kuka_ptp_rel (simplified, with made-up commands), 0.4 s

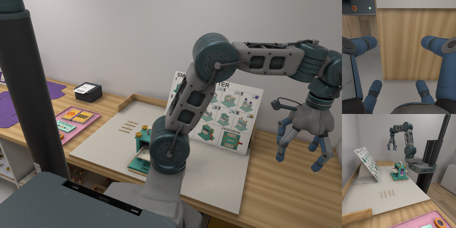R joints -12 81 13 87 -1 81 -23, 362 -320 266, 0 1 -100, 70 -71 -1, 109, tips 0 -64 158, 64 0 157, 0 64 157, -64 0 157. Torso joints 580. Base. Camera -286 -153 711, 80 29 -52, 37 -93 5

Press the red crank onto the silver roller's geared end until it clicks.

PTP_REL {A1 1.08, A2 -0.63, A3 0.87, A4 -1.03, A5 -0.06, A6 0.21, A7 -0.39}
GRIP(109.6)
